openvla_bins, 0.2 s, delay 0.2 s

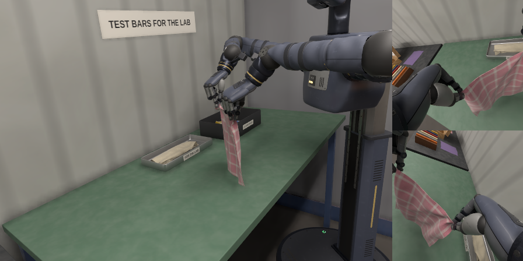R 85 -106 1131, 13 98 15, -90 18 -40, 0, tips 13 39 126, 17 51 126, 7 45 62, -10 43 56, -22 42 51. L 122 -46 934, 4 87 50, 100 -7 4, 0, tips 15 -39 125, 16 -53 126, 7 -45 63, -10 -43 56, -22 -41 51. Base. Camera 530, -9 -95 -31

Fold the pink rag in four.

124 135 130 128 128 128 1 128 128 128 128 128 128 128 128 128 128 128 128 128 128 128 124 135 129 128 128 128 1 128 128 128 128 128 128 128 128 128 128 128 128 128 128 128 128 128 128
